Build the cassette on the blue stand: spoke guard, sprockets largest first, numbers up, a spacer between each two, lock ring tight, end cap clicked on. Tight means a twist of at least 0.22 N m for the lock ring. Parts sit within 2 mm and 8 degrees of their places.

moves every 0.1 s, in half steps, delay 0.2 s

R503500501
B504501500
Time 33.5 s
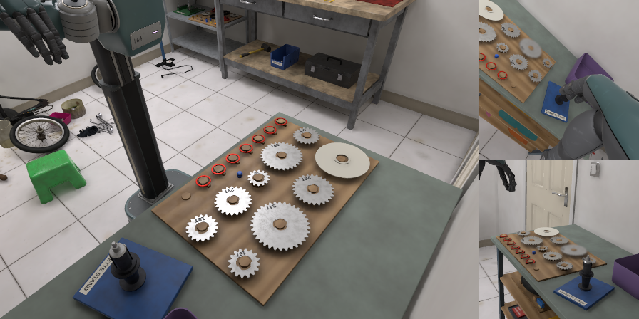C542 R398564411499600501582501443096t515488623i521606624m504606625r487607622l472604602e309554448

B515504501
B530509503
B542513505
R515500499 B550515506
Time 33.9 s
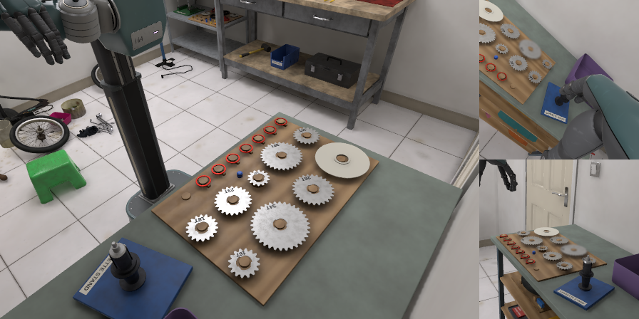C542 R400564410500600500582500443096t515488623i521606624m504606625r487607622l472604602e311554447

B551515505
B547514504
B537511503
B523507502
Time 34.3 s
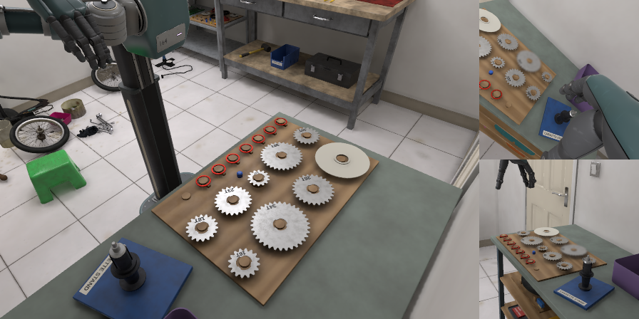C542 R422564404499600501583501445096t515488623i521606624m504606625r487607622l472604602e332554439

B508502501
hold
hold
hold
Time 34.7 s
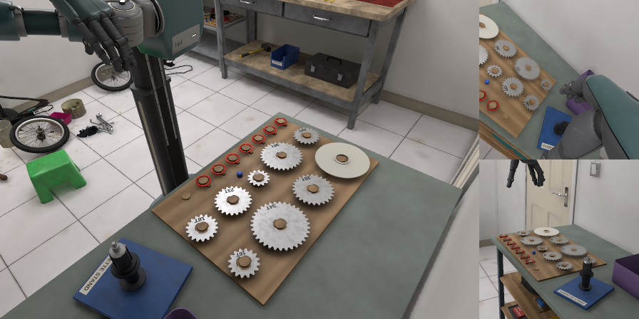C542 R434564401499600501584501445096t515488623i521606624m504606625r487607622l472604602e344554436

hold
hold
hold
R501500502
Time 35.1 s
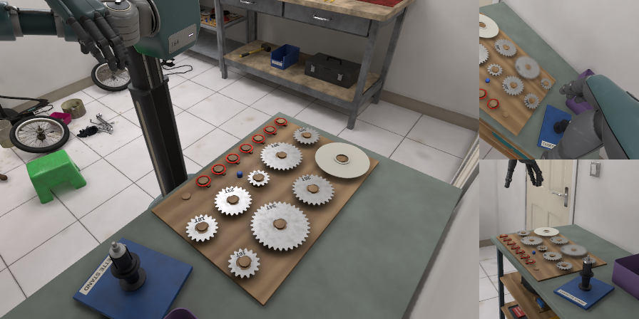C542 R432564401499600501584501445096t515488623i521606624m504606625r487607622l472604602e343554436

hold
hold
hold
Re503516488
Re509534469
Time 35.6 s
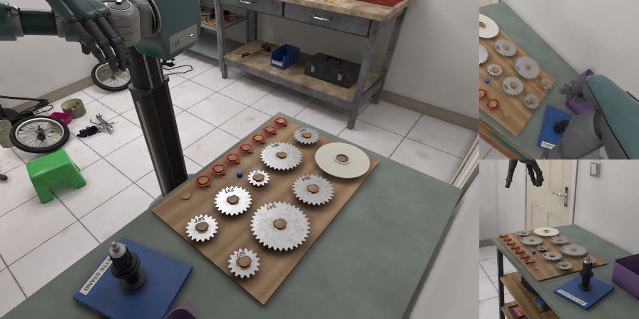C542 R432564401499600501584501445096t515488623i521606624m504606625r487607622l472604602e343554436

Re515546457
Re518544458
Re522542458
R502500504e521544461
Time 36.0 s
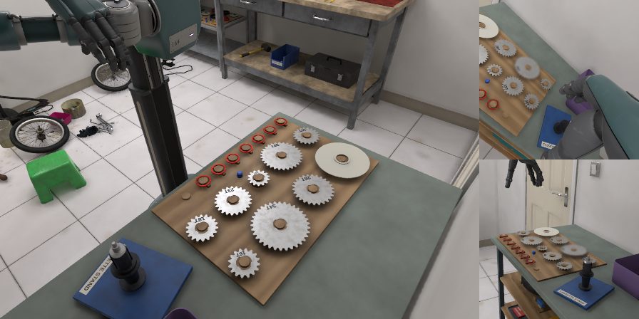C542 R432564401500600501584501445096t515488623i521606624m504606625r487607622l472604602e345559431

R501500502e523538465
Re522534467
Re520528473
hold
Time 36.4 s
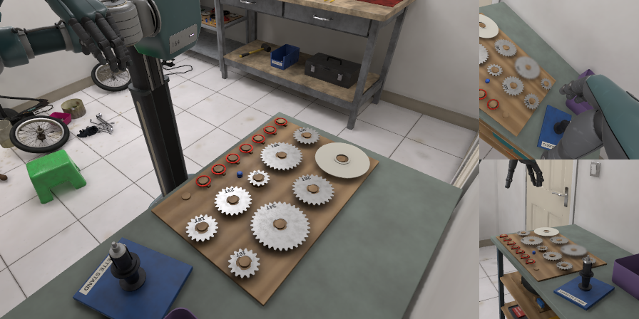C542 R433564401500600501584501445096t515488623i521606624m504606625r487607622l472604602e350568422

hold
R525510510497494504500t500505501i500495501m500494500r500495500l500496502
R551522518496486506500t500511501i500489501m500489500r500489500l500492504
R578534525494478512500t500511501i500488501m500488500r500488500
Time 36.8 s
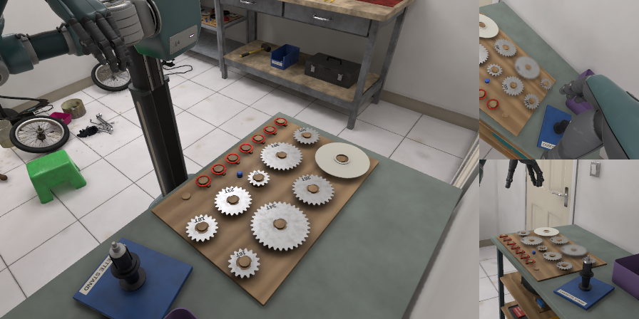C542 R433564401500600501584501445096t515488623i521606624m504606625r487607622l472604602e353571418

R591542527493474512500t500513500i500488500m500488500r500488500l500495502
R599546530492470515500t500512500i500489500m500488500r500488500l501494503
R598544533492468515500t500512500i500489500m500488500r500488500l501490503
R595544532492466515500t500513500i500489500m500488500r500488500l500486502e591494445
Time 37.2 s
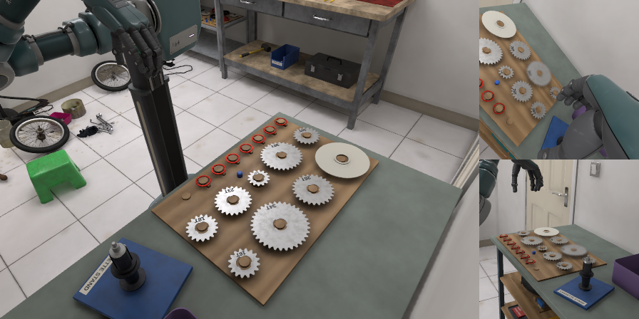C542 R449572406492600495591506460072t515503624i521590626m504591625r488591622l472596606e362569409

R591542532490466516500t500511500i500489500m500488500r500488500l500485501e588488456
R586540532489466514500t500510500i500488500m500488500r500488500l500488500e591484463
R584538531491468513500t500509500i500487500m500488500r500488500l500488500
R583540529492468515500t500509500i500487500m500488500r500488500l500488500
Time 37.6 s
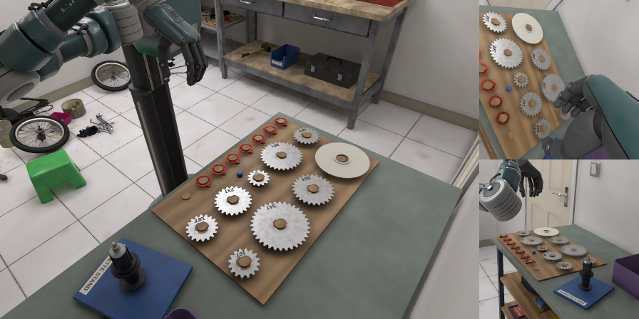C542 R468581412482597486597515483043t515518624i521575626m504575625r488576622l472579609e383567396

R580540528492466515500t500510500i500493500m500495500r500495500l500490500
R578538529492466515500t500506500i500495500m500495500r500495500
R576536530491468513500t501508498i500494498m500496499
R576536530489468514500t500501500i500499500m500498500l500499500
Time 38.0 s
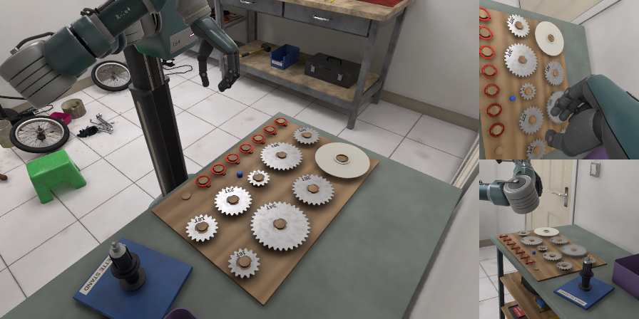C542 R485590417476594475596526505019t515529625i521562626m504563626r488564622l472565609e404566390

R576536528489466514500t500503499i500498499m500499499
R576538528492466515500t501513496i500494498m500497499
R576538528492466515500t500501500i500501500m500499500e584504513
R576536528492466515500t500506498i500498499m500498499
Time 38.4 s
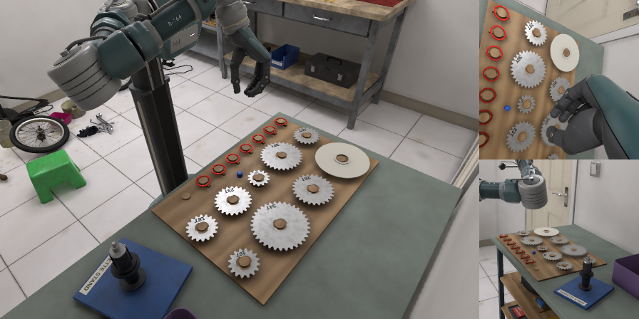C542 R501598422473589462589538526011t515533624i521558625m504560625r488561622l472563609e426568389

R574534529491466513500t499493503i500505502m500502501
R574538529491468513500t499495502i500503501
R576538528492468515500
R576538530492466515500
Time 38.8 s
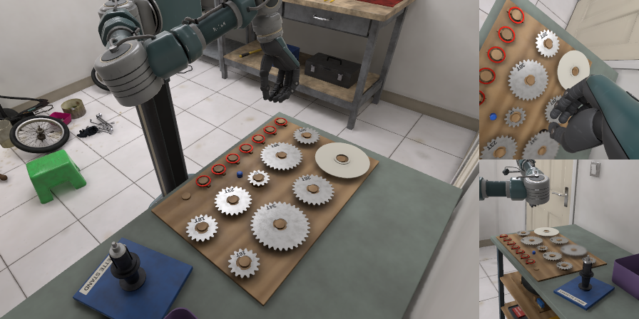C542 R517606427474583451576549543008t515536623i521558625m504559625r488561622l472563609e445569393

R576538530491466513500
R578540529491466513500
R581542530490466516500
R582544532492466515500
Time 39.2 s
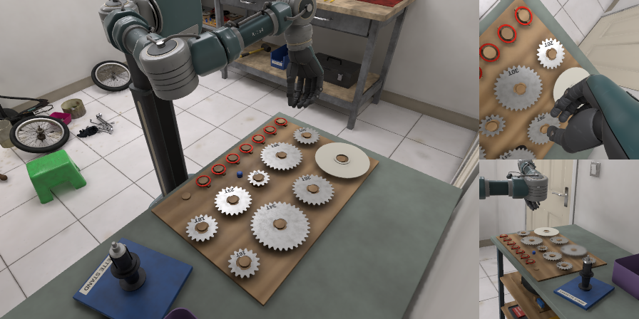C542 R532613431478578441560559555012t515533624i521560625m504561625r488561622l472563609e463571402

R582546532491466513500
R583550529491468513500
R584556531491468513500
R581562530491468513500
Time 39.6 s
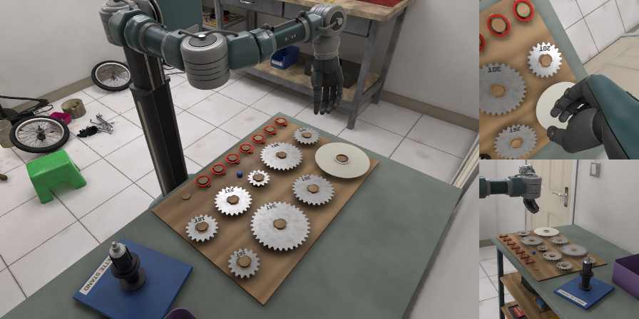C542 R551624437486571431535569563012t515533624i521560625m504561625r488561622l472563609e479573415

R573566527493470512500
R552564520494476510500
R530556512496482506500
R512532506497490504500
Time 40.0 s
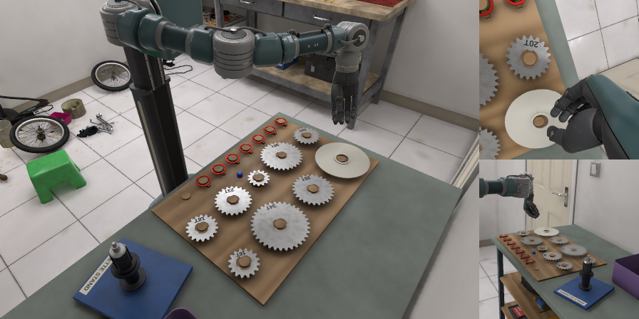C542 R568637443494566425514575564012t515533624i521560625m504561625r488561622l472563609e493578435

R501510502
hold
hold
hold
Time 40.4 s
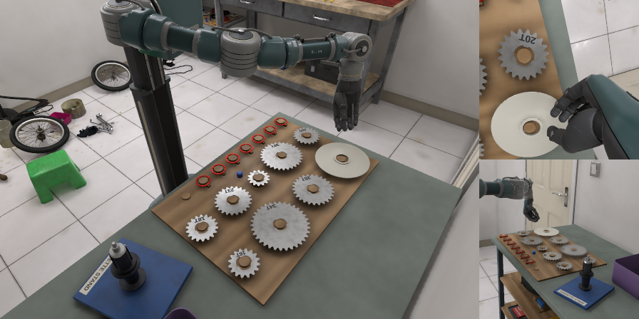C542 R571642443497564423508577564012t515533624i521560625m504561625r488561622l472563609e496582444

hold
hold
R497498504
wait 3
Rt511483500m500508499
R496500502t512470500
Rt511468500m500509500
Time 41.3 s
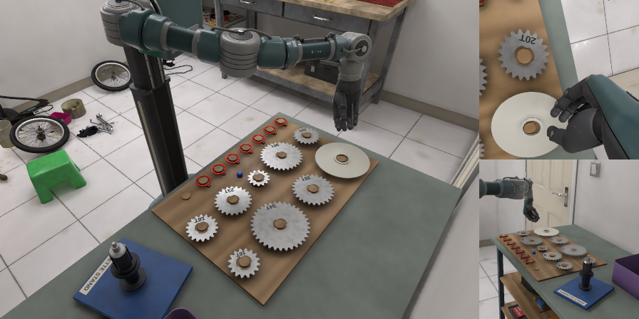C542 R571642444497564423508577564012t515533624i521560625m504561625r488561622l472563609e496582443

Rt505479500m500511501
Rt502487499m500512501
Rt500488498m500512500
Rt499489498m500511500
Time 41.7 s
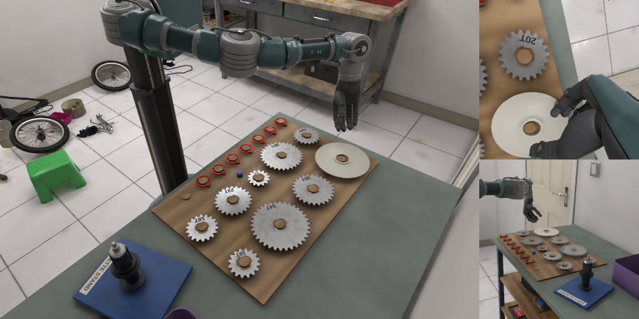C542 R570642444497564423508577564051t528500625i521560625m504572625r488561622l472563609e496582443

Rm500507500
hold
hold
R488518503
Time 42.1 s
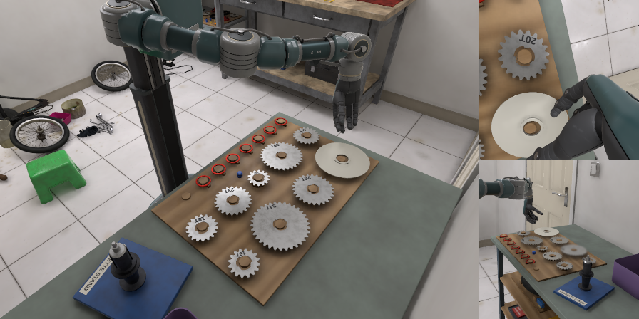C542 R570642444497564423508577564071t527487623i521560625m504586625r488561622l472563609e496582443

R479536503501500497500
R481542502
R490532503
R495520504
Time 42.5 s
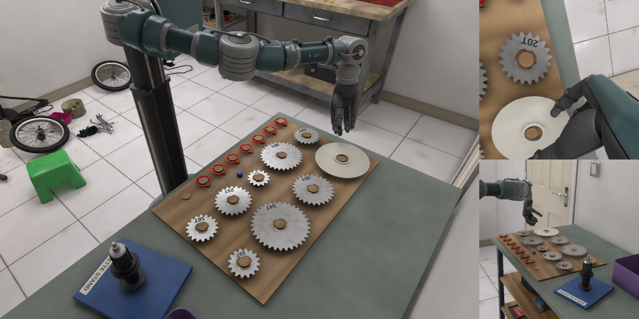C542 R569646444497564423508576564072t527487623i521560625m504587625r488561622l472563609e495584441

hold
hold
hold
R498502501
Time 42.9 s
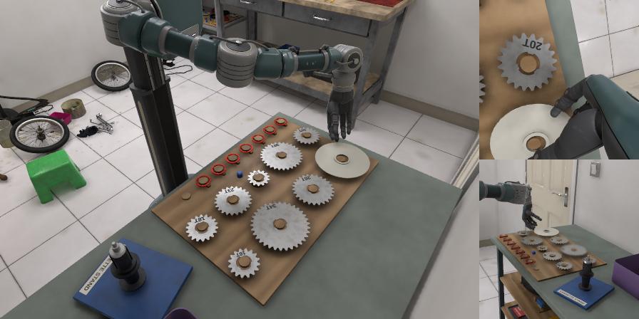C542 R567651444498565424509576564072t527487623i521560625m504587625r488561622l472563609e494587440

R498506501
R499508503
R499508503
R499508503
R498510501
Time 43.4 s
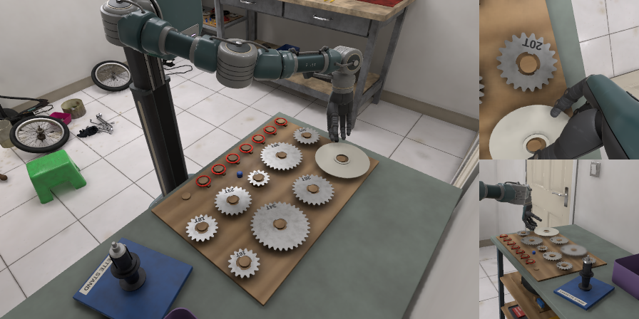C542 R568652444498565424509576564072t527487623i521560625m504587625r488561622l472563609e494587440

R498510501
R498508501
R498498501
Rm500504500
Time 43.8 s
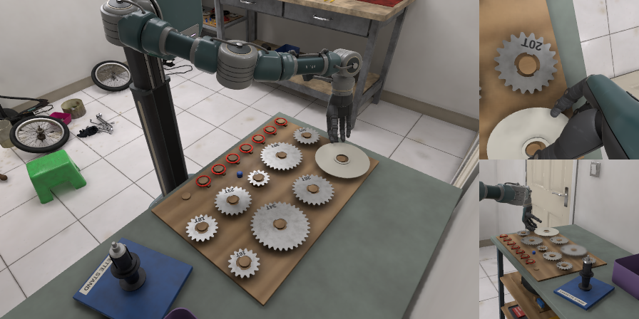C542 R568654444498565424509576564072t527487623i521560625m504586625r488561622l472563609e494588441

Rm500505500
hold
Rm500504500
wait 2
R497496504m500503501
R497494504
R497494499m500501501
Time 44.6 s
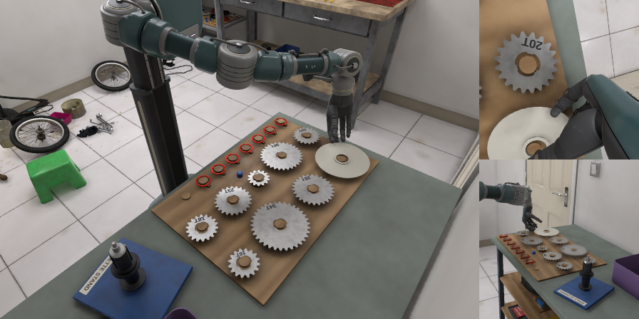C542 R568654444498565424509576564072t527487623i521560625m504587625r488561622l472563609e494588441

R499496494m500499500
R497498490m500498499
R497500490m500498499
R497500490
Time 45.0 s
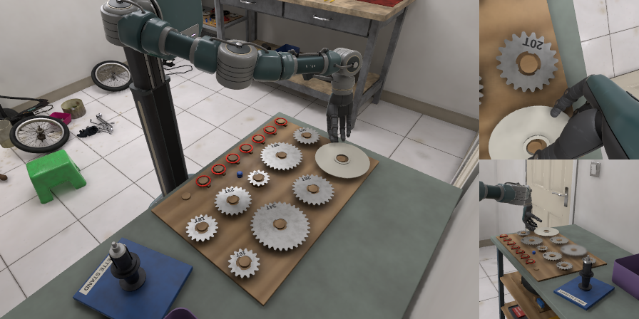C542 R567653443498565424509576564073t527487623i521560625m504589626r488561622l472563609e494588440

R497498490
R497498490
R497498490
R497500490
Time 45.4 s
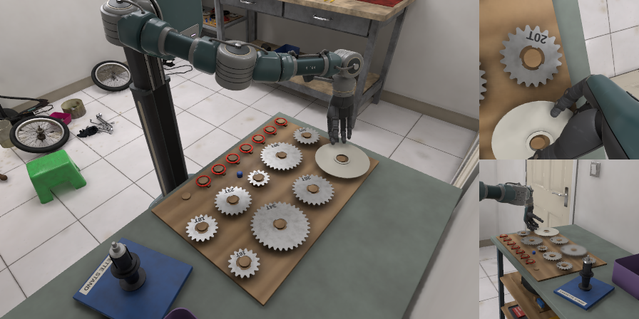C542 R567653441498565424509576564072t527487623i521560625m504587625r488561622l472563609e493588439

R497498490
R496498491
R496498491
R498500492
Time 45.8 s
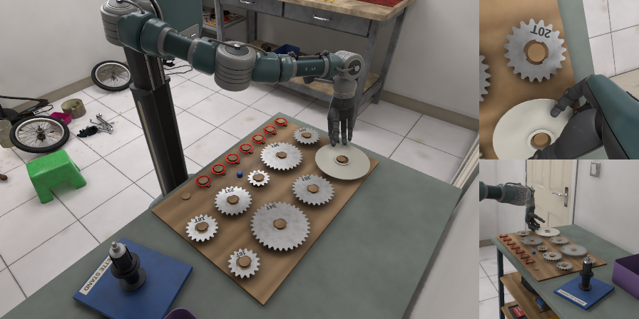C542 R567653439498565424508576564072t527487623i521560625m504587625r488561622l472563609e493588438

R498500492
R498498492
R496498491
R497498495
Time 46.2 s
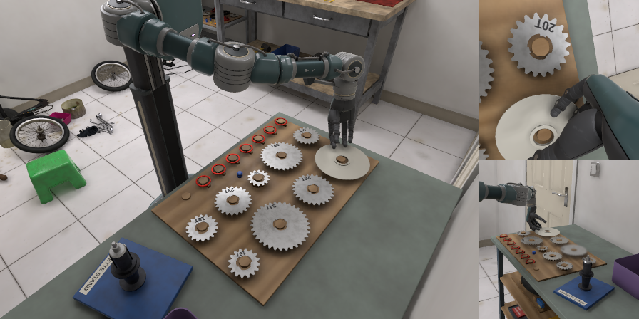C542 R567653436498565424509576564072t527487623i521560625m504587625r488561622l472563609e492588437

hold
hold
hold
Rm500491500
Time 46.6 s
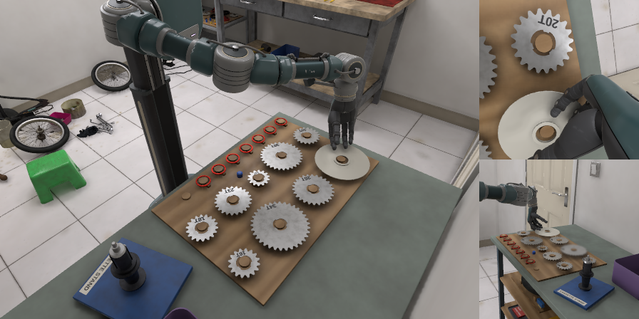C542 R567653435498565424509576564072t527487623i521560625m504587625r488561622l472563609e492588436

Rm499491502
Rm499486498
Rm500485496
Rm501486496
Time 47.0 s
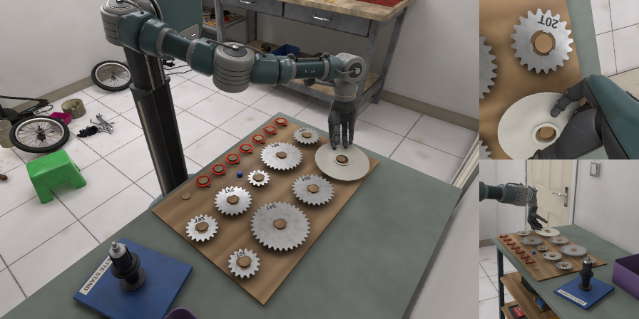C542 R567653435498565424509576564069t527487623i521560625m503580626r488561622l472563609e492588436

Ri500502501m501488497r500503501
Ri500504501m501490498
Ri500505501
hold
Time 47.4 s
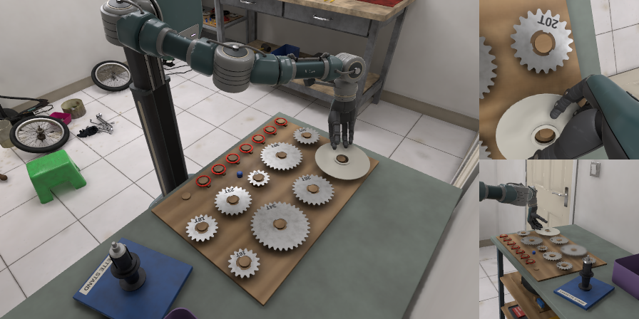C542 R567653435498565424508576564065t527487623i521557625m504576625r488558621l472563609e492588436

hold
hold
R497488504497500499500
R497478504493500499500
R498474505490500498500
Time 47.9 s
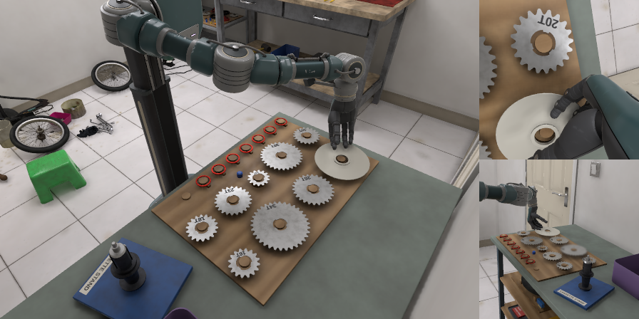C542 R567653435498565424509576564066t527487623i521558625m504576626r488558621l472563609e492588436

R498478505488500497500i500503501m500491497
R498476505488500497500
R498478505488500499500
R498486505
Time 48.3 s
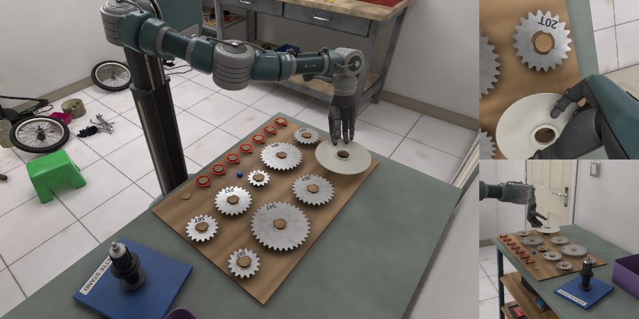C542 R567649435499560420510580559066t527487623i521558625m504576626r488558621l472563609e492586436

hold
R498498501
hold
hold
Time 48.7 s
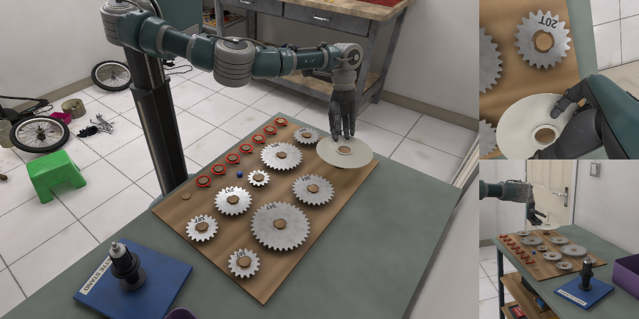C542 R567646436499556417510583555066t527487623i521558625m504576626r488558621l472563609e493584436

R484482494
R467466482
R442460463e458476427
R420464449e442476410
R407470440
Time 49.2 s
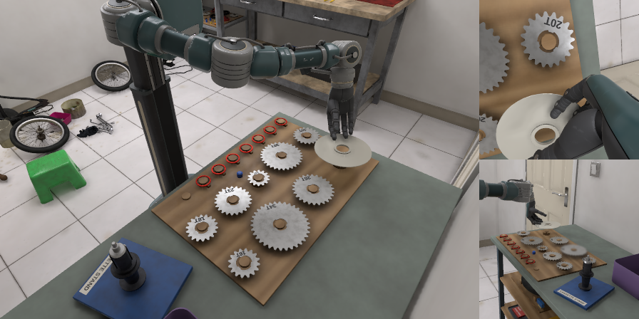C542 R564642434499556417510583555066t527487623i521558625m504576626r488558621l472563609e490583431

R406472438
R407472440
R408472442
R408472442
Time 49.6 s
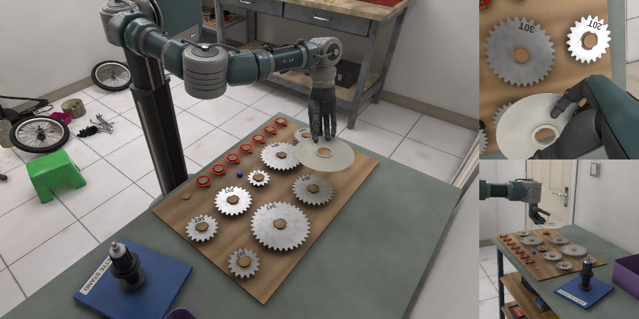C542 R549637423499556417510583556066t527487623i521558625m504576626r488558621l472563609e476579412

R407472440503502501500m500492498e409480444
R405472441
R405472441
R408472442
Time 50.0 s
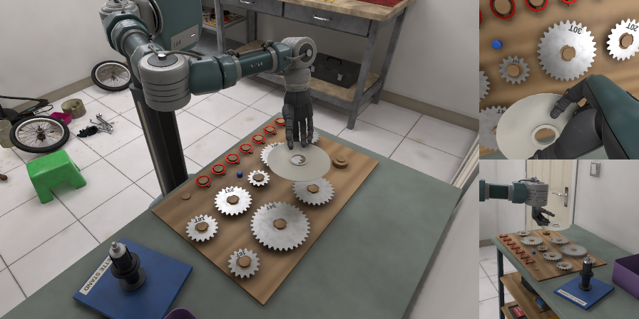C542 R530631411500556417510582556066t527487623i521558625m504576626r488558621l472563609e457575398

R408472442
R408472442501500502500
R408472442
R408472442
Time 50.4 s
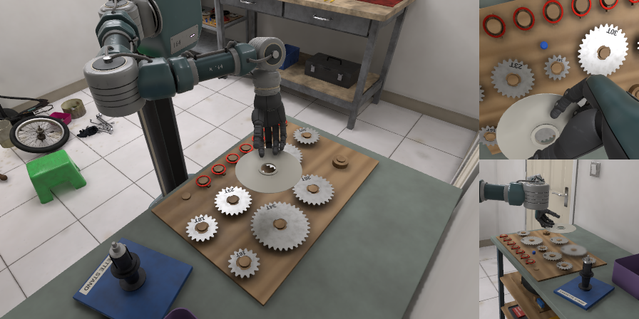C542 R508625396499557418510582557066t527487623i521558625m504576626r488558621l472563609e435573390

R408472442500502500500e393486503
R409472439503502501500i501503501
R407472440
R408476442
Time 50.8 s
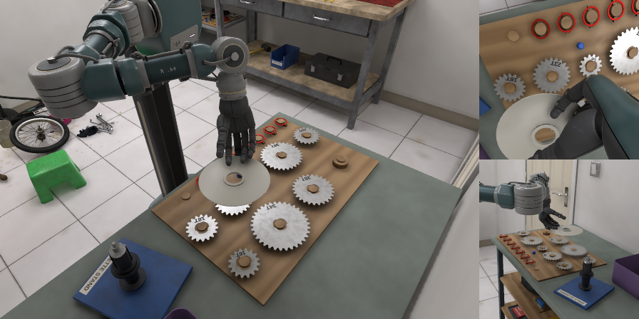C542 R491620385499558419510581558066t527487623i521558625m504576626r488558621l472563609e412571389

R408480442
R407484440500502500500
R404488439
R405490441500500500500
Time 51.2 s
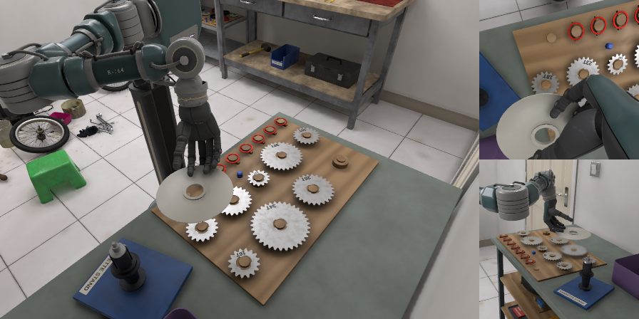C542 R469614370498559419510580559066t527487623i521558625m504577626r488558621l472563609e391570393

R405496441
R410506441
R417516447501502502500
R441530464
